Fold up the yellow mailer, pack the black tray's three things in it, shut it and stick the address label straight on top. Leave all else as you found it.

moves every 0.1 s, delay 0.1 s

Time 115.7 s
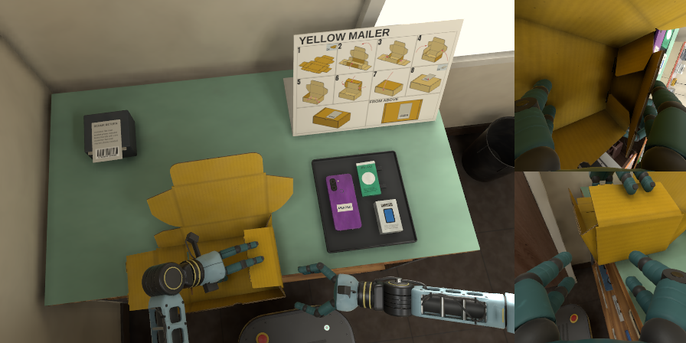C571 R532765265408537513514500599067t518458631i519542631m481542631r481458631e646703246 L492760281567570524565429526112t518566631i519434630m481432630r481566631e469720193

R475504514500505499500 Lm500498500
R482501524 Li500487495
R489500527 Lm500499500
R493500525
R495500518t501502500 Lm500499500
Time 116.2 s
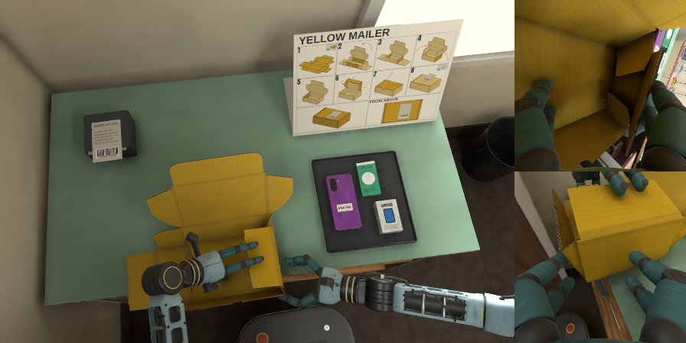C571 R523766273409537518519500598071t518455631i519542631m481542631r481458631e638709247 L492760281567570524565429526112t518566631i519434631m481433630r481566631e469720193

R496501511t501503500 Lt501498501
Rt501504500
Rt500505500 Lm500500501
Ri500495500m500496500r500505500
Rt500508501i500489500m500489500r500511500 Lt500496501m500501501
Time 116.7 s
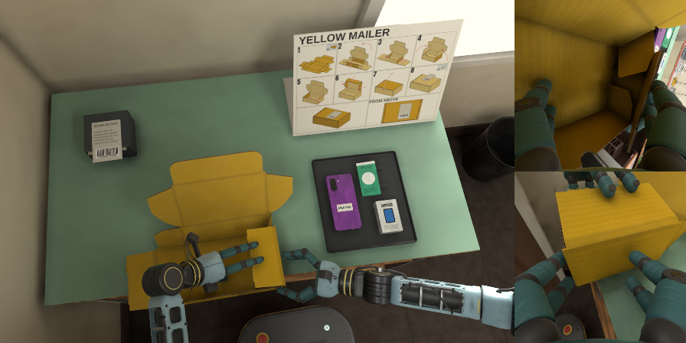C571 R523766275409537518519500598070t519456631i519541631m481541631r481458631e638709249 L492759281567570524565429526112t519567631i519434631m481433631r481566631e469720193

Rt500511500i500484499m500484499r500517499 Lm500501500
Rt500508500i500491499m500491499r500511499
R496501504500497500500t500503500i500499500m500499500r500505500 L501511500499499495500
R494500506500493500500t500499500i500505500m500506500r500501500 L501512500498499495500m500501500
R493500507500488500500i500507501m500507500r500499500 Li500487493
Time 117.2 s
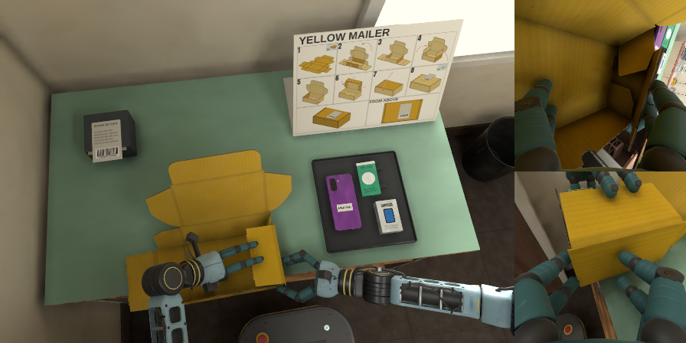C571 R522766275409537516517500598054t519460631i519530630m481530631r481464631e637709250 L492760281567570524565429526112t519567631i519434632m481433631r481566631e469720194

R493500506500484500500t500499500i500506501m500507500r500498500
R493501502500485499500t500499500i500506501r500498500e488481539 L502512500t500496502
R494501497500487499500t500504500i500501501m500499500r500504500
R494500494500491499500t500501500i500507501m500503500r500499500
Rt500499500i500509502m500505500r500496500
